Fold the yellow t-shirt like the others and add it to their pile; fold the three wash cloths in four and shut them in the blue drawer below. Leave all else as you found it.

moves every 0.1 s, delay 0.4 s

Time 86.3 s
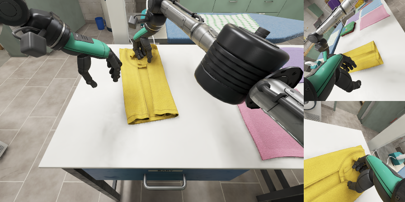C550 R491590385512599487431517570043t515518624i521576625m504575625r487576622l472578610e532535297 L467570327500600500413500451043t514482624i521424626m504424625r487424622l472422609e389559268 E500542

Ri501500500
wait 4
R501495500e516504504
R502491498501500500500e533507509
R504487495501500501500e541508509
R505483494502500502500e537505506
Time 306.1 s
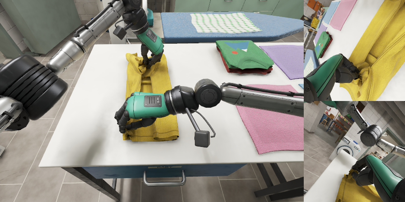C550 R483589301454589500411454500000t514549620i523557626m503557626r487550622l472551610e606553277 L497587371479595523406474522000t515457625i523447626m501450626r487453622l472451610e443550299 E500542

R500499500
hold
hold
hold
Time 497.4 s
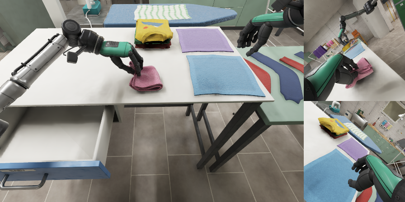C550 R580567366491599507482492598031t515524624i521570625m504570625r487570622l472572609e620539262 L485585355542591500409542500000t517453621i525440626m503441626r487448622l473447610e409566283 E500542

L506489500
L508485500500500501500e501490505
L508484500500500502500
L507482500
L507483499500500502500
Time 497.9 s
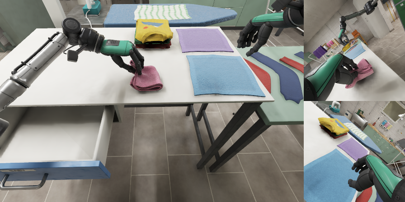C550 R580567366491599507482492598031t515524624i521570625m504570625r487570622l472572609e620539262 L486584355542591500409542499000t517453621i525440626m503441626r487448622l473447610e409565284 E500542

L506484500500500502500
L504485500500500502500
L501486499
L498486499500500501500
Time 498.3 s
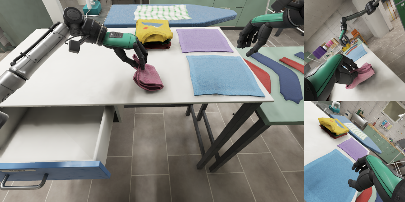C550 R580567366491599507482492598031t515524624i521570625m504570625r487570622l472572609e620539262 L489577355540592500408540500000t517453621i525440626m503442626r487448622l473447610e410561286 E500542

L496486499500500501500
L494486499500500502500
L494487498
L494488498500500501500
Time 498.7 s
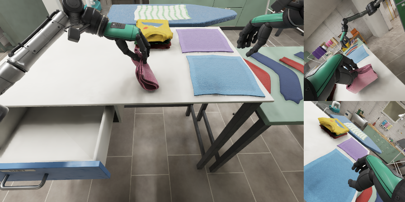C550 R580567366491599507482492598031t515524624i521570625m504570625r487570622l472572609e620539262 L491571355537593500407537499000t517453621i525440626m503442626r487448622l473447610e411558288 E500542

L495491498500500501500
L496493499
hold
hold
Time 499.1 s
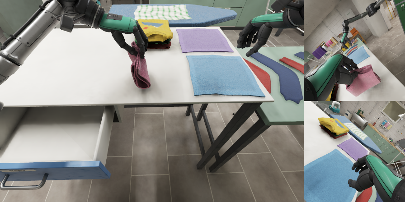C550 R580567366491599507482492598031t515524624i521570625m504570625r487570622l472572609e620539262 L489566355535594500406535499000t517453621i525440626m503442626r487448622l473447610e410556289 E500542

hold
hold
hold
hold
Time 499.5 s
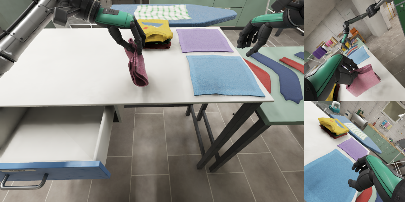C550 R580567366491599507482492598031t515524624i521570625m504570625r487570622l472572609e620539262 L487563354534594500406534499000t517453621i525440626m503442626r487448622l473447610e410554289 E500542

hold
hold
hold
hold
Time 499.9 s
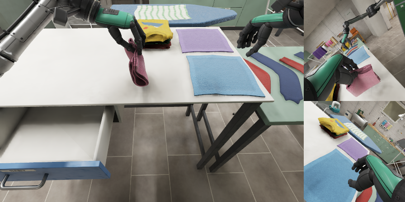C550 R580567366491599507482492598031t515524624i521570625m504570625r487570622l472572609e620539262 L487563354535594500406535499000t517453621i525440626m503442626r487448622l473447610e410554289 E500542

hold
hold
L498500498
L496500496500500501500
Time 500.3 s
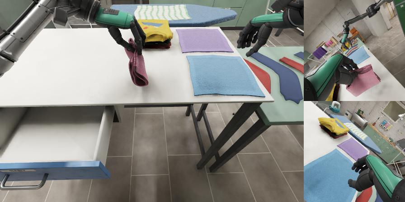C550 R580567366491599507482492598031t515524624i521570625m504570625r487570622l472572609e620539262 L487563354535594500406535499000t517453621i525440626m503442626r487448622l473447610e410554289 E500542

L493500492
L490501489
L486502485
L483502482500500501500
L480502479
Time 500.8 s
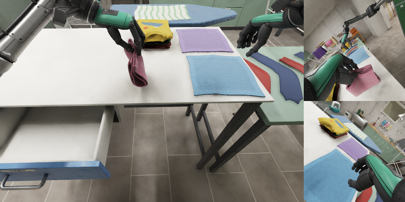C550 R580567366491599507482492598031t515524624i521570625m504570625r487570622l472572609e620539262 L486563353534594500406534499000t517453621i525440626m503442626r487448622l473447610e408555288 E500542

L479502478500500502500e476499481
L477503476
L476503474499501502500
L474503472
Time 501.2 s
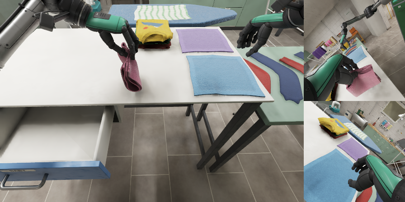C550 R580567366491599507482492598031t515524624i521570625m504570625r487570622l472572609e620539262 L480564347533594501406533499000t517453621i525440626m503442626r487448622l473447610e400557282 E500542

L474503472500500502500
L474503472
L474503472499501502500
L474503473499501502500
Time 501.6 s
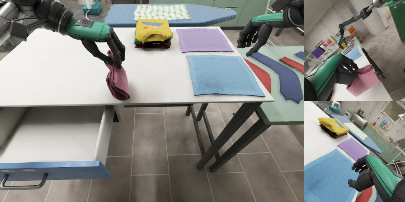C550 R580567366491599507482492598031t515524624i521570625m504570625r487570622l472572609e620539262 L472565338531595501405531499000t517453621i525440626m503442626r487448622l473447610e392556274 E500542

L475503474
L476503475
L478503476499500501500
L480503479499500502500
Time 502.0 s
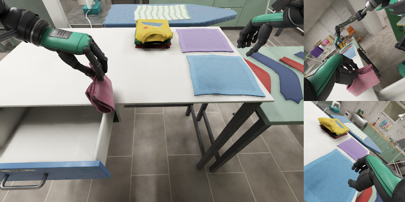C550 R580567366491599507482491598031t515524624i521570625m504570625r487570622l472572609e620539262 L461567327529596501404529499000t517453621i525440626m503442626r487448622l473447610e383554262 E500542

L482502481
L485502484500501501500
L488501487
L491501491500500501500
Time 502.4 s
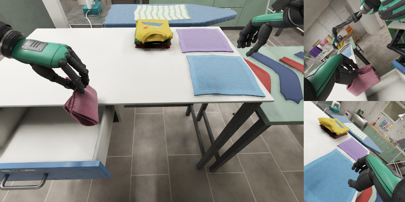C550 R580567366491599507482492598031t515524624i521570625m504570625r487570622l472572609e620539262 L451568316528596500404528499000t517453621i525440626m503442626r487448622l473447610e375548248 E500542

L494500494
hold
hold
L500500500
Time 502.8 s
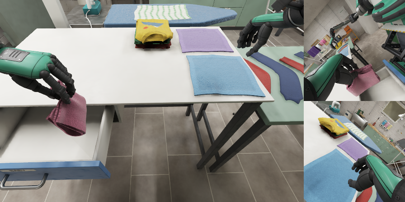C550 R580567366491599507482492598031t515524624i521570625m504570625r487570622l472572609e620539262 L444569309527596500404527500000t517453621i525440626m503442626r487448622l473447610e372539238 E500542

hold
hold
hold
hold
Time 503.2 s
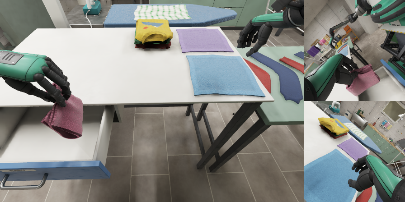C550 R580567366491599507482492598031t515524624i521570625m504570625r487570622l472572609e620539262 L442569308526597500403526499000t517453621i525440626m503442626r487448622l473447610e371536236 E500542

hold
hold
hold
hold
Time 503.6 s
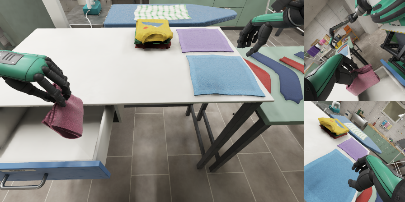C550 R580567366491599507482492598031t515524624i521570625m504570625r487570622l472572609e620539262 L442569308526597500403526499000t517453621i525440626m503442626r487448622l473447610e371536236 E500542

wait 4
L502503499
L503507499
L506513498500501501500
L507518498500502501500
L508522497500502501500
L509524497
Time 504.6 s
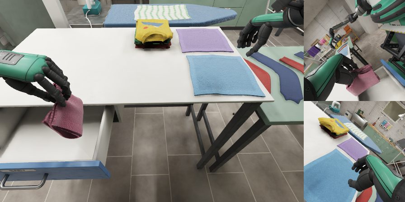C550 R580567366491599507482492598031t515524624i521570625m504570625r487570622l472572609e620539262 L443570308526597500403526499000t517453621i525440626m503442626r487448622l473447610e371536236 E500542

L508524497500501501500
L506524498
L504522499500501500500
L502521500500501500500
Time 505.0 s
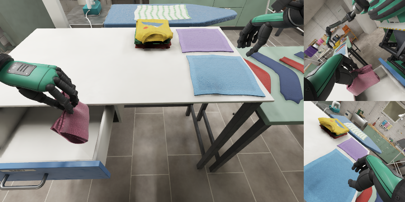C550 R580567366491599507482492598031t515524624i521570625m504570625r487570622l472572609e620539262 L445577307525597500403525501000t517453621i525440626m503442626r487448622l473447610e372538237 E500542

L501521500
L501521500500501500500
L502521500500501500500
L501520500
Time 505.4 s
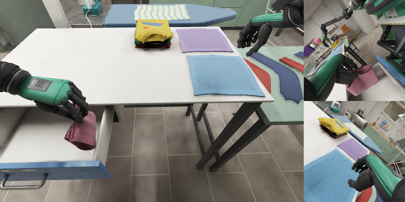C550 R580567366491599507482492598031t515524624i521570625m504570625r487570622l472572609e620539262 L448587306524597499403524503000t517453621i525440626m503442625r487448622l473447610e372541238 E500542

L501519500e501504502
L500517500500501500500
L498514500
L496514500
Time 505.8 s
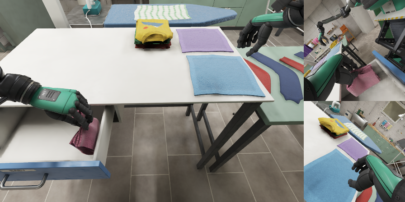C550 R580567366491599507482492598031t515524624i521570625m504570625r487570622l472572609e620539262 L449596306525597499403525504000t517453621i525440626m503442625r487448622l473447610e373545239 E500542

L494512500
L492511500500501499500
L489510500
L488510500500501498500
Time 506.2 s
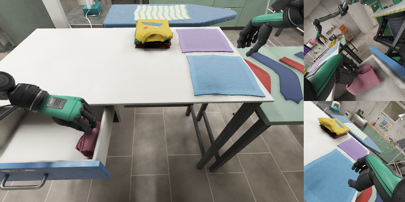C550 R580567366491599507482492598031t515524624i521570625m504570625r487570622l472572609e620539262 L449603306525597498403525505000t517453621i525440626m503442625r487448622l473447610e373548240 E500542

L488510500
L489511500500501499500
L489511500500501499500
L490512500500501498500
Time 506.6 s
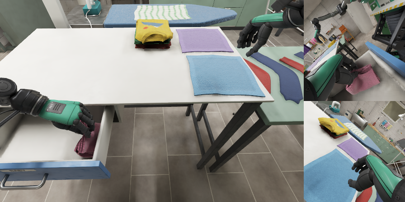C550 R580567366491599507482492598031t515524624i521570625m504570625r487570622l472572609e620539262 L445608306525597498403526505000t517453621i525440626m503442625r487448622l473447610e373548240 E500542

L489513500
L489514500500500498500
L488514500500501498500
L489514500
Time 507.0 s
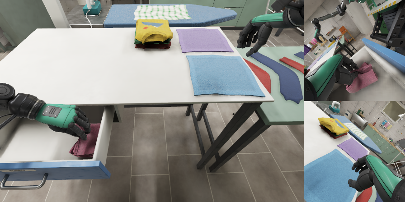C550 R580567366491599507482492598031t515524624i521570625m504570625r487570622l472572609e620539262 L441613306527596498404528506000t517453621i525440626m503442625r487448622l473447610e373549239 E500542

L490512501500500499500
L492511500500500499500
L493508500500501499500
L496506500
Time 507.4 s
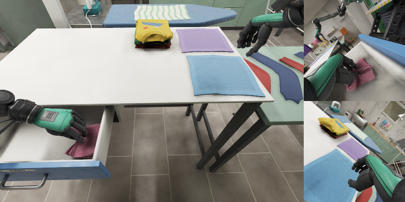C550 R580567366491599507482492598031t515524624i521570625m504570625r487570622l472572609e620539262 L436618306531595498405531507000t517453621i525440626m503442626r487448622l473447610e374551239 E500542

hold
hold
hold
hold
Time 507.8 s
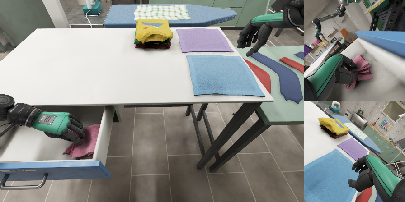C550 R580567366491599507482491598031t515524624i521570625m504570625r487570622l472572609e620539262 L433622307532595498406532508000t517453621i525440626m503442626r487448622l473447610e374553240 E500542

L499499499500500502500t503475486i495523491m501511495l500499500
L498496499500500504500t501489495i496515495m501507497r500498500l499496500
L498496499500499504500t499509501i498502498m501498499r500492499l498489500
L497498500500499503500t500511503i499502499m501500500r500494499l499493500
L497499500t499517503i498497499m501495500r500491500l499491500
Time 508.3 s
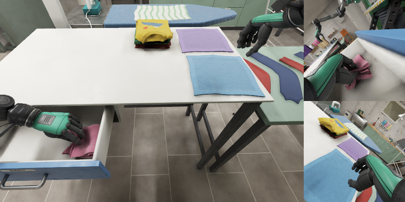C550 R580567366491599507482491598031t515524624i521570625m504570625r487570622l472572609e620539262 L432623307533595497406533508000t517453621i524440626m503442626r487448622l473447610e375554240 E500542

L496499500500500501500t500517502i498494499m501493500r500492500l501493500
L494499500t500514501i499494499m501492500
L492499500t500505500i500498499m501496500r500499500l501499500
L489499499500500501500t500499500i500497500m501497500r500498500l500499500
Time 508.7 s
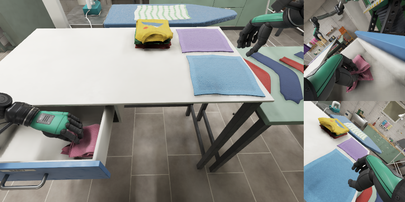C550 R580567366491599507482492598031t515524624i521570625m504570625r487570622l472572609e620539262 L431622306528596498404528507008t515462624i522439626m503440625r487442621l472439610e374551239 E500542

L488500499t500496499i500499500m500499499
L486500499t500495499i500498500r500501500l500500499
L486500500t500492499i500502500m499503500r500504500l500503500
L487499500t501487497i500505499m500504499l500503500
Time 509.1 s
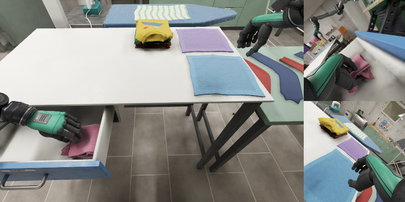C550 R580567366491599507482492598031t515524624i521570625m504570625r487570622l472572609e620539262 L429621306528596498404528507029t515476625i521434625m505433625r487435621l473433610e374551239 E500542

L488499500t502482495i500509498m500506499
L490499500500500501500t501487496
L493499500t500496499i500503500m500502500l500501500
L496496500500500501500t499503501i500500501m500499501r500499500l500499500
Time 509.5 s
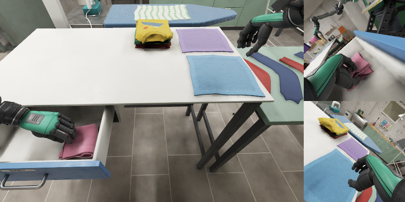C550 R580567366491599507482491598031t515524624i521570625m504570625r487570622l472572609e620539262 L423621306527596498404527507021t515469624i521433625m504433625r487436621l472434609e373549238 E500542

L498492500500500501500t499510503i500497501m500497501r500496500l500497500
L500486500500499501500t499515503i500495501m500496501r500495500l500495500
L500480499500498502500m500498501r500497500l500497500
L500475499500497502500i500497500m500498500r500497500l500497500
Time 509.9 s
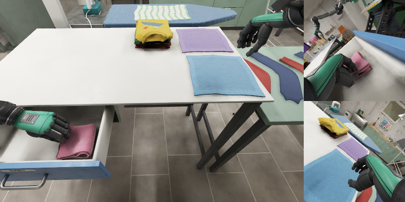C550 R580567366491599507482492598031t515524624i521570625m504570625r487570622l472572609e620539262 L419621306526597498404526507006t516458621i521438624m504437624r487438621l473435609e373548238 E500542

L500472500500496501500t500503500i500498500m500498500
L500470501500496501500t500502500
L500470500500496502500l500499500
L500471500500495502500
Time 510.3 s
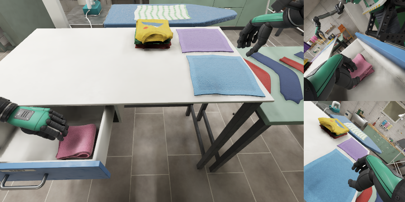C550 R580567366491599507482492598031t515524624i521570625m504570625r487570622l472572609e620539262 L419615306524597498403524506024t515472624i521434625m504433626r487433621l473431609e372544236 E500542

L500472500500494501500t500501500i500499500m500499500r500499500l500499500
L502473502500493501500
L503474504500492501500t500501500
L505475506500489501500e502485492
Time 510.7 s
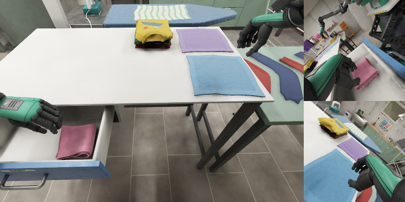C550 R580567366491599507482492598031t515524624i521570625m504570625r487570622l472572609e620539262 L419603306521598500402521500028t515474624i521432625m504432625r487431621l473429609e371535233 E500542

L506474508500487501500t500501500i500499500r500499500l500499500
L508475510500485501500
L509476512500484501500t500501500m500499500
L511480513500484501500
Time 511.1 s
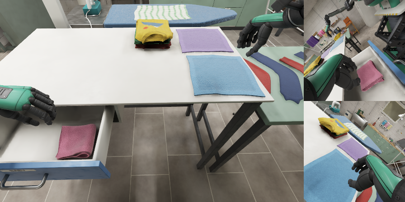C550 R580567366491599507482492598031t515524624i521570625m504570625r487570622l472572609e620539262 L419591308520598502403520489029t515475624i521431625m504431625r487430621l473429609e371526230 E500542

L512483515500484501500
L514487517499484501500
L516489520499485501500
L521491525499484501500
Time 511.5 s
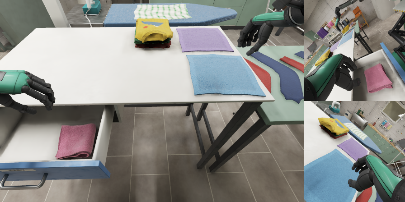C550 R580566366491599507482491598031t515524624i521570625m504570625r487570622l472572609e620539262 L423581312517598506407518468031t515476624i521430625m504430625r487430621l473428609e373519226 E500542

L524492528499484501500e494541522
Re500497500 L520493526499485500500e496573524
L515494524500486500500e503576526
L516495522500489500500e510556530
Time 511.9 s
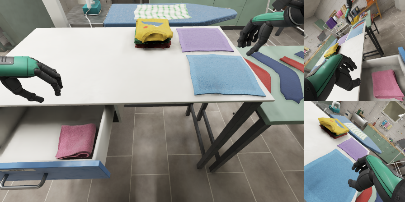C550 R580566366491599507482492598031t515524624i521570625m504570625r487570622l472572609e620539262 L428576320514599508416516448031t515476624i521430625m504430625r487430621l473428609e373518228 E500542

L519495523499489501500
L525494529499486501500
L529494534499484500500
L529494536499484500500
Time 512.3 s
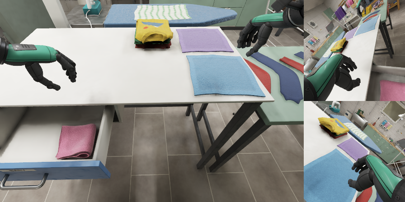C550 R580567366492599507482492598031t515524624i521570625m504570625r487570622l472572609e620539262 L437573330512599509428514432031t515476624i521430625m504430625r487429621l473428609e372541238 E500542

L527495533498486500500
L523496528499488500500
L519497522499490500500
L513498515500493501500
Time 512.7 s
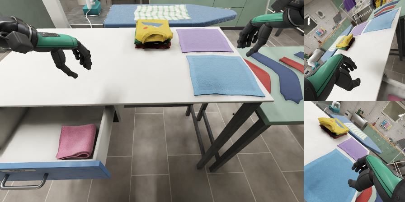C550 R580567366491599507482492598031t515524624i521570625m504570625r487570622l472572609e620539262 L447571343510599509443513419031t515476624i521430625m504430625r487429621l473428609e380557254 E500542

L508499509500496501500
hold
hold
hold
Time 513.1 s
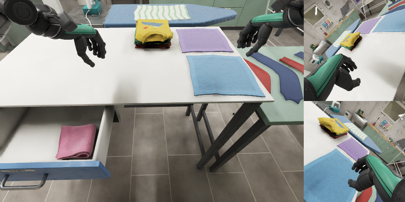C550 R580567366491599507482492598031t515524624i521570625m504570625r487570622l472572609e620539262 L456569354508599508457510411031t515476624i521430625m504430625r487429621l473428609e390561269 E500542

hold
R498500500t500497500i500502500m500502500r500503500l500503500 L499500501
R495501501500501500500m500503500 L498500501
R490503501499502499500t500496500i500504500m500504500r500505500l500504500 L496500502
